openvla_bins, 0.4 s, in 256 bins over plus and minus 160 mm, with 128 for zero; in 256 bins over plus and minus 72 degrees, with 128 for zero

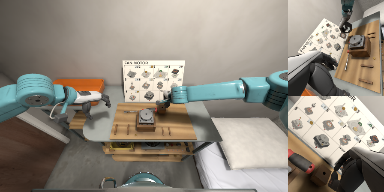R 134 52 610, -1 68 74, 3 -74 68, 0, tips 18 35 106, 19 56 108, 7 44 65. L -207 67 447, 0 68 73, -64 56 -52, 75, tips 15 -2 124, 24 -92 126, 6 -92 125. Base. Head 0 47. Camera 575, 0 -68 -73

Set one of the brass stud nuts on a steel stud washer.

66 129 94 128 152 156 2 128 128 128 128 128 128 128 128 128 128 128 128 128 128 128 198 128 128 128 128 128 128 128 128 128 128 128 128 128 128
